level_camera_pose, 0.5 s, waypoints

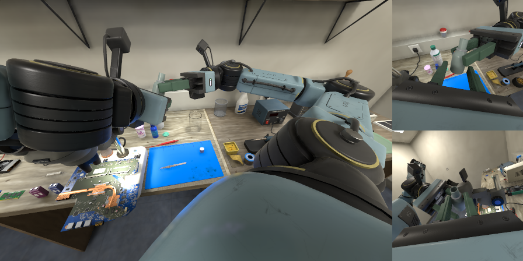R -85 122 318, -89 -2 -46, -46 23 86, 29. L -98 149 302, 12 41 90, 95 23 -23, 46. Camera 483, 0 64 77, 100 0 0
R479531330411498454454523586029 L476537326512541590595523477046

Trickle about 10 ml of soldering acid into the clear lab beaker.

R481529336411499455456525586000 L475534320512541590595523477052
